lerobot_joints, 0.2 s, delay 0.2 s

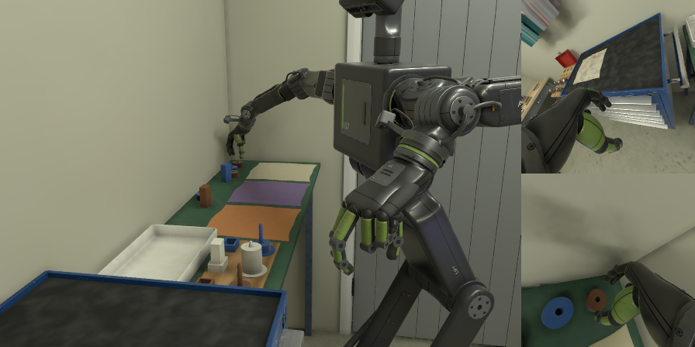R joints 102 92 -141 43 102 -30 27, 225 -860 55, -1 1 -100, 33 -94 -1, 62, tips 15 8 125, 24 85 126, 7 85 125, -10 40 66, -22 39 59. L joints 66 116 -67 116 91 -50 14, 330 527 238, 1 0 -100, -99 -17 -1, 64, tips 15 -7 125, 24 -86 125, 6 -86 125, -10 -40 66, -22 -39 60. Torso joints 479. Base. Camera 620 1065 532, -24 -93 -28, -97 26 -2
{"right_j1.pos": 102.3, "right_j2.pos": 92.4, "right_j3.pos": -141.0, "right_j4.pos": 43.4, "right_j5.pos": 101.7, "right_j6.pos": -30.0, "right_j7.pos": 27.5, "right_grip.pos": 64, "right_thumb_x.pos": 15.1, "right_thumb_y.pos": 8.3, "right_thumb_z.pos": 124.7, "right_index_x.pos": 23.9, "right_index_y.pos": 85.0, "right_index_z.pos": 125.6, "right_middle_x.pos": 6.8, "right_middle_y.pos": 85.2, "right_middle_z.pos": 125.3, "right_ring_x.pos": -9.6, "right_ring_y.pos": 39.8, "right_ring_z.pos": 65.6, "right_little_x.pos": -21.6, "right_little_y.pos": 39.0, "right_little_z.pos": 59.1, "left_j1.pos": 66.0, "left_j2.pos": 116.2, "left_j3.pos": -66.5, "left_j4.pos": 115.6, "left_j5.pos": 91.4, "left_j6.pos": -50.4, "left_j7.pos": 14.2, "left_grip.pos": 67, "left_thumb_x.pos": 14.8, "left_thumb_y.pos": -6.8, "left_thumb_z.pos": 124.6, "left_index_x.pos": 23.8, "left_index_y.pos": -86.1, "left_index_z.pos": 125.4, "left_middle_x.pos": 6.0, "left_middle_y.pos": -85.9, "left_middle_z.pos": 125.0, "left_ring_x.pos": -10.2, "left_ring_y.pos": -40.0, "left_ring_z.pos": 65.8, "left_little_x.pos": -21.5, "left_little_y.pos": -38.7, "left_little_z.pos": 59.7, "t1.pos": 478.6, "forward.pos": 0.0, "left.pos": 0.0, "turn_left.pos": 0.0}

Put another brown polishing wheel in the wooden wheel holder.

{"right_j1.pos": 102.3, "right_j2.pos": 92.6, "right_j3.pos": -140.4, "right_j4.pos": 44.0, "right_j5.pos": 100.2, "right_j6.pos": -30.3, "right_j7.pos": 28.5, "right_grip.pos": 65, "right_thumb_x.pos": 15.2, "right_thumb_y.pos": 8.2, "right_thumb_z.pos": 124.7, "right_index_x.pos": 24.2, "right_index_y.pos": 85.3, "right_index_z.pos": 125.5, "right_middle_x.pos": 6.8, "right_middle_y.pos": 85.4, "right_middle_z.pos": 125.3, "right_ring_x.pos": -9.6, "right_ring_y.pos": 40.4, "right_ring_z.pos": 65.4, "right_little_x.pos": -21.1, "right_little_y.pos": 39.1, "right_little_z.pos": 58.3, "left_j1.pos": 66.0, "left_j2.pos": 116.2, "left_j3.pos": -66.5, "left_j4.pos": 115.6, "left_j5.pos": 91.4, "left_j6.pos": -50.4, "left_j7.pos": 14.2, "left_grip.pos": 67, "left_thumb_x.pos": 14.8, "left_thumb_y.pos": -6.9, "left_thumb_z.pos": 124.6, "left_index_x.pos": 23.8, "left_index_y.pos": -86.2, "left_index_z.pos": 125.4, "left_middle_x.pos": 5.9, "left_middle_y.pos": -86.0, "left_middle_z.pos": 125.0, "left_ring_x.pos": -10.3, "left_ring_y.pos": -40.0, "left_ring_z.pos": 65.5, "left_little_x.pos": -21.2, "left_little_y.pos": -38.8, "left_little_z.pos": 59.7, "t1.pos": 478.6, "forward.pos": -0.1, "left.pos": -0.1, "turn_left.pos": 0.0}
